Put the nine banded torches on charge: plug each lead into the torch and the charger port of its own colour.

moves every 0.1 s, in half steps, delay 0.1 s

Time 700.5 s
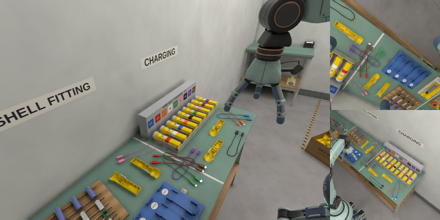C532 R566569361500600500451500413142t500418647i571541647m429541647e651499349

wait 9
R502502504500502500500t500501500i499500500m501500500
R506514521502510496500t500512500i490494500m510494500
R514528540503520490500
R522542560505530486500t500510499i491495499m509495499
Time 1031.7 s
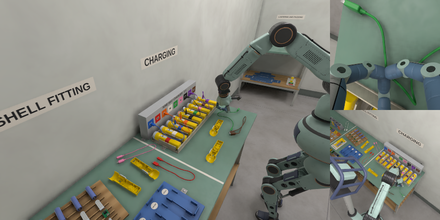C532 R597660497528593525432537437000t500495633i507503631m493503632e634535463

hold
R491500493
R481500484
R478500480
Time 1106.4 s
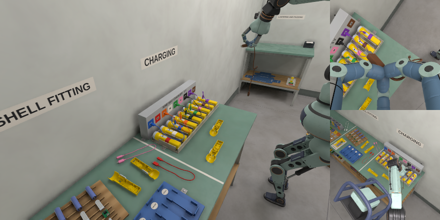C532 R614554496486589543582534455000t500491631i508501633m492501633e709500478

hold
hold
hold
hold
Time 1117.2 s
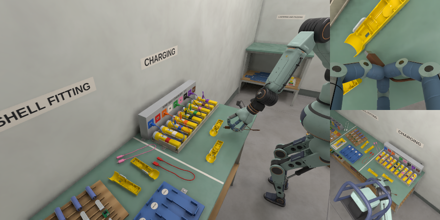C532 R589657441452586516583551478000t500491631i508501633m492501633e666533455

R482532474497494508500
R488522483497496506500
R493510491
hold
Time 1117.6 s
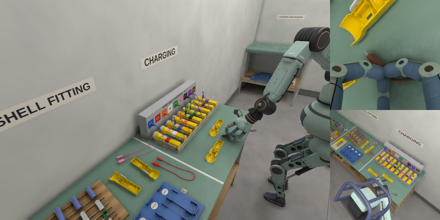C532 R585664435447584512582554481000t500491631i508501633m492501633e661540451

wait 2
R500500500
hold
Rt500503497i489497491m511497491
Rt500497500i499503497m501503497
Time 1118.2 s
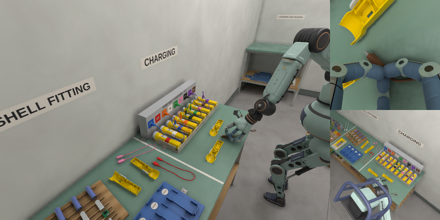C532 R584665435447584512582555481000t500491631i508501633m492501633e661541451

Rt500492502i506507499m494507499
Ri508507500m492507500
Rt500494502i507506501m493506501
Ri503502501m496502501
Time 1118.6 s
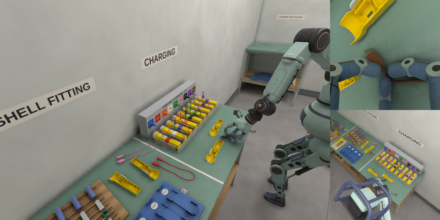C532 R584665435447584512582555481017t500484632i514508632m486508632e661541451

Rt500499500m499501500
R500498500
R502492500
R506486499
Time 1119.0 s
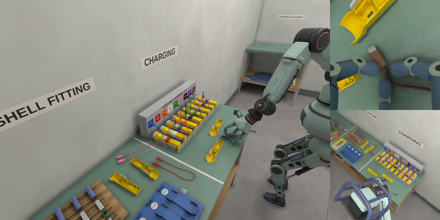C532 R584664435447584512582555481019t500483632i515509633m485509632e661541451

R508482499502500502500
R508482499
R506486499500500502500
R504492498
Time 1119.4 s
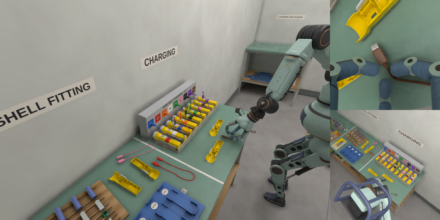C532 R586660434446583512581556481019t500483632i515509633m485509632e664537451

hold
R500498500
hold
hold
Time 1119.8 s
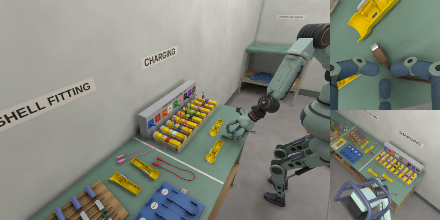C532 R586660434445583512581556481019t500483632i515509633m485509632e664537451

hold
hold
R494504499500510500500
R488510499500520500500
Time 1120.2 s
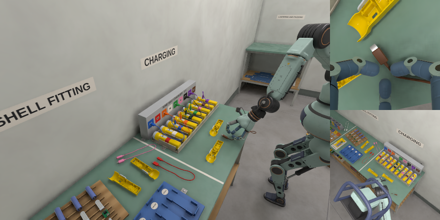C532 R586660434446583514580556479019t500483632i515509633m485509632e664537451

R484514496500528498500
R484514496500532498500
R488520499500524500500
R492522499500514500500
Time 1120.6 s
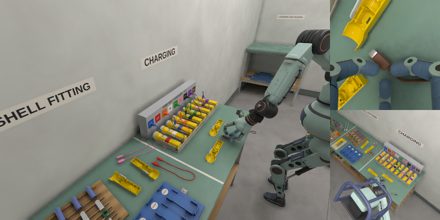C532 R583664434451583524575555463019t500483632i515509633m485509632e661544447

R494518499
R498514502
R498508502
Rm500500501
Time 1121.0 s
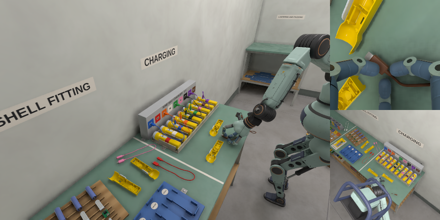C532 R582666434451584526574555461018t500483632i514508632m485508632e660546446

hold
hold
Rt500505501i496499501m504499501
Rt500505500
Rt500505500i496499500m505499500
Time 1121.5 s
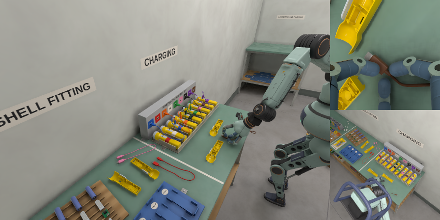C532 R582666434452584525574555461014t500485633i513506633m486507633e660546446

Rt500505500i495498500m505498500
Rm505498500
Ri495499500m505498500
Rt500502499i496499498m504499498
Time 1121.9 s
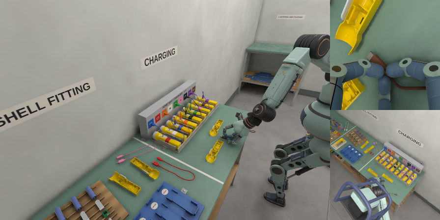C532 R582666434451584526574555461006t500490633i510505633m490505633e660546446

Rt500504497i494498495m506498495
Rt500505497i493498495
Rm507497495
Rt500503499i494498496
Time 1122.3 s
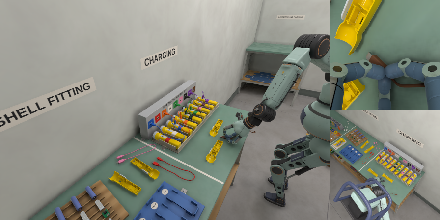C532 R582666434451584526574555461002t500492631i509504632m491504632e660546446

Rt500503499i493497496m507497495
Ri492497495m508497494
R500500500t500504498i492496494m509496494
R500496500i491496494
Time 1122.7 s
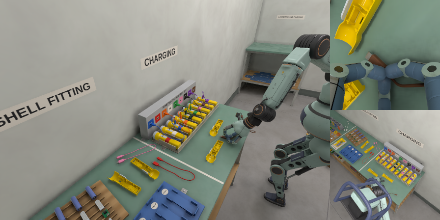C532 R582666434451584526574555461001t500493631i508504632m491504633e660546446

R500488500t500505498i490496493m510495493
R500480500t500505497i489495492m511495492
R500474500t500506496m512494491
R500472500t500505497m511495492
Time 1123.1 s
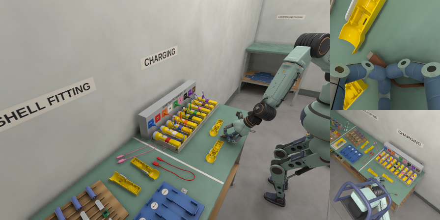C532 R582663434451583526574555461000t500494631i508504633m491504633e661544446

R500472500
R500476500
R500484500i490495492
hold
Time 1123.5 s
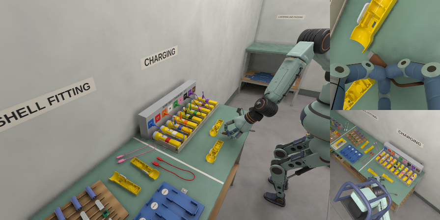C532 R582658434451583526574555461000t500494631i508504633m492504633e663540447

hold
hold
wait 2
R509484515
R519466530
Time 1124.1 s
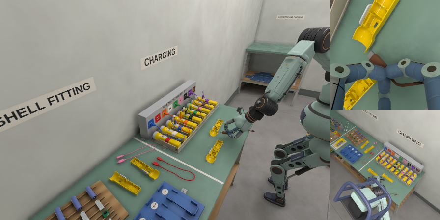C532 R582657434451583526574555461000t500494631i508504633m492504633e663540447

R528450545500502498500
R535440554
R540432560502502496500i489495492
R542430566503502494500t500506496i488494491m513494491
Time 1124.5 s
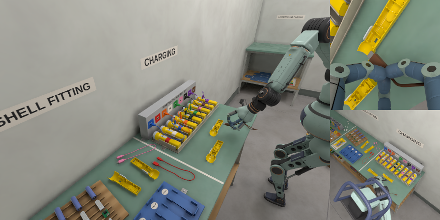C532 R588647443452584526574555461000t500494631i508504633m492504633e669529454

R537430574501502494500t500507495i486493489m514493489
R531432579501504494500t500508495
R522440586503504494500m515493488
R511448593505502494500
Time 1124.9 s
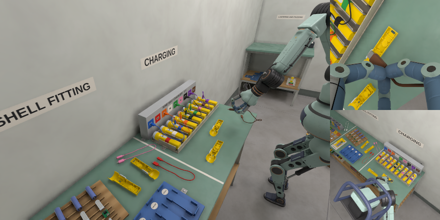C532 R597630461456585527575552460000t500494631i508504633m492504633e683514467

R501458599503502494500t500507495i487494490m513494490
R490466602503504494500t500506496i488494491m512494491
R482474605503504494500t500505497i489495492m511495492
R478480606503504494500
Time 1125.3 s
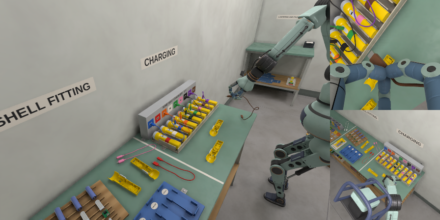C532 R597622480459587529577550460000t500494631i508504633m492504633e687511474

R472490604503502494500
R464498603505502494500
R456508598505502494500t500506496i488494491m512494491
R451520594502502496500t500507495i487493490m513494490
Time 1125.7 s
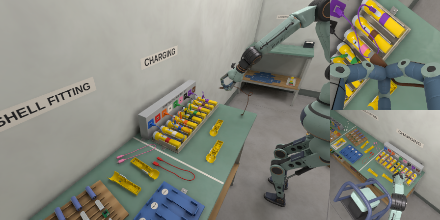C532 R591619504464588531578547459000t500494631i508504633m492504633e684514482

R445530587502502498500t500508495i486493489m515493489
R442538581502502498500t500508494i485492488m515493488
R439548575504502500500
R441552569506500505500
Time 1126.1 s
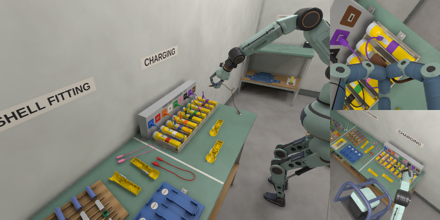C532 R579626524467589532579544458000t500494631i508504633m492504633e673525490

R453554552511500515500t500509494
R465550531514500523500
R476540516512500521500
R483530506509500515500m516492487
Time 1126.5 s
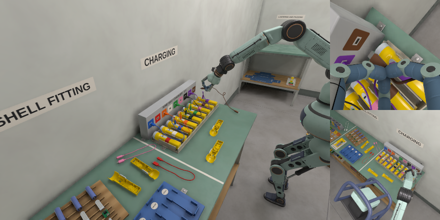C532 R568638536459582539573556461000t500494632i508504633m492504633e664539495

R488522503505498511500t500507495i487493489m514493489
R492516503501498506500t500506496i488494491m512494491
R496508502
R498504500
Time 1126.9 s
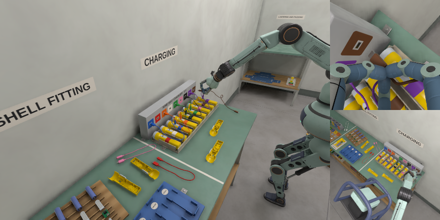C532 R565642537453578541570561463000t500494632i508504633m492504634e662541496

Rt500507494i487493489m514493489
Rt500508494i485492488m515493488
Rt500509493i485492487m516492487
hold
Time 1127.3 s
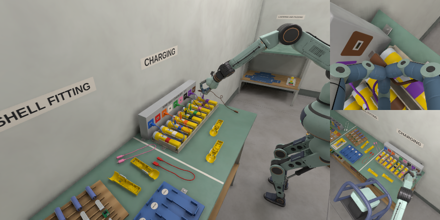C532 R565642537453578541570562463000t500494632i508504633m492503633e662541496

hold
hold
hold
hold
hold
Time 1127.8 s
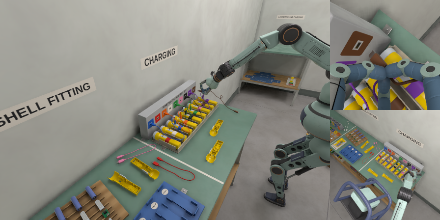C532 R565642537453578541570562463000t500494632i508504633m492503633e662541496

hold
hold
Rt500508494i487493489m514494489
Rt500506496i489494491m512495491
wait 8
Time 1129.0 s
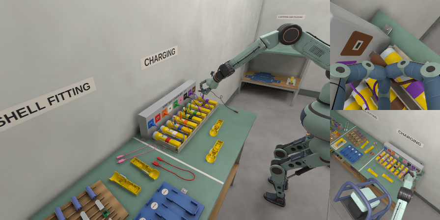C532 R565642537453578541570562463000t500494632i508504633m492503633e662541496

hold
hold
hold
hold
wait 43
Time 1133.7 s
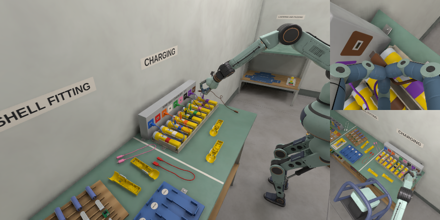C532 R565642537453578541570562463000t500494632i508503633m492503633e662541496

hold
hold
hold
hold
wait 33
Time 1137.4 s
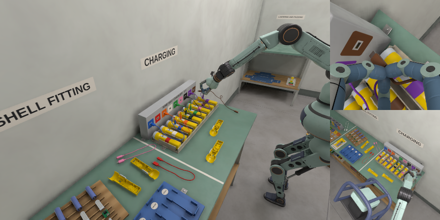C532 R565642537453578541570562463000t500494632i508503633m492503633e662541496

R491500505508500505500
R481498508515500509500
R477496508515500511500
R477496508515500511500
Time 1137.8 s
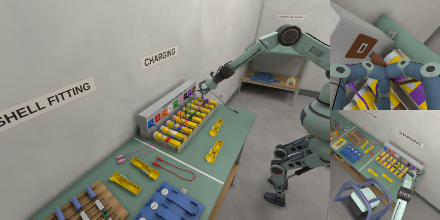C532 R562642539450573546567567467000t500494632i508503633m492503633e661542495

R483498506
R489502505
R494504503
R494506503
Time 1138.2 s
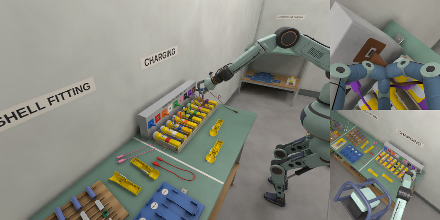C532 R559642540447568550564571471000t500494632i508503633m492503633e659545495

R492506501
R492508501
R491504505
R489500509i488494491m513494491
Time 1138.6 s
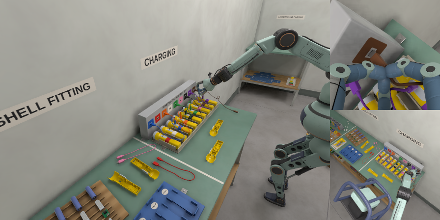C532 R558643540447568550564571471000t500494632i508504633m492503633e659547495

R489498511t500507494i487493489m514493489
R487498511t500508494i485492488m515492488
R489498511t500508494i485491487m516492487
hold
